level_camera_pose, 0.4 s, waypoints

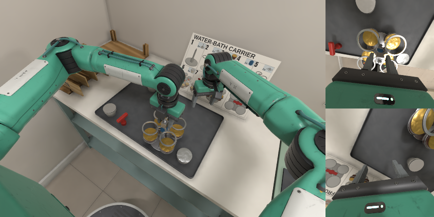R 207 514 458, 0 100 0, -98 0 -18, 76. L 37 495 335, 0 100 0, 85 -1 -53, 36. Base. Camera 628, 4 77 63, 100 -6 0
R552629364500600500402500482076 L509624334500600500585499447036 B500500500

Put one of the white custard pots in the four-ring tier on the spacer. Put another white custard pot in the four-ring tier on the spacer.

R550629364 L502611336500600500585500447076
